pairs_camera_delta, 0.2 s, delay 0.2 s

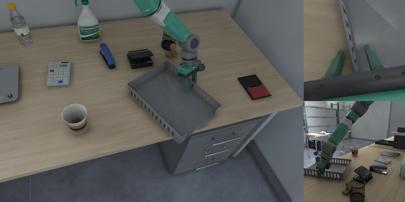R 183 -70 1101, 13 81 57, -74 46 -49, 46. Camera 849, 9 -59 -80

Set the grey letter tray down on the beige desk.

position x=-5 y=-28 z=-20 rotation rx=+0.0 ry=-0.1 rz=+0.0
